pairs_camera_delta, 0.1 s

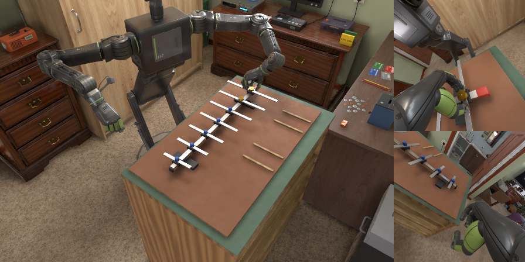R -345 -5 1326, 2 71 70, 76 45 -48, 15, tips 18 26 107, 17 68 107, 6 43 74, -10 40 66, -21 39 60. L 287 -225 1626, 3 73 68, 91 27 -33, 35, tips 16 -22 124, 24 -72 126, 6 -72 125, -9 -40 64, -21 -39 59. Base. Camera 1926, -3 -72 -70

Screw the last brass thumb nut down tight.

R: position x=+0 y=+0 z=+0 grip=+1 thumb thumb_x=+0 thumb_y=+0 thumb_z=+1 index index_x=+0 index_y=+0 index_z=+0 middle middle_x=+0 middle_y=+0 middle_z=+0 ring ring_x=+0 ring_y=+0 ring_z=-1 little little_x=+1 little_y=+0 little_z=+0 | L: position x=+0 y=+0 z=+0 grip=+8 thumb thumb_x=-1 thumb_y=+6 thumb_z=+0 index index_x=+0 index_y=-6 index_z=-1 middle middle_x=+0 middle_y=-6 middle_z=+0 ring ring_x=+0 ring_y=+0 ring_z=+2 little little_x=+0 little_y=+0 little_z=+0 | base forward=+0 left=+0 turn_left=+0.0
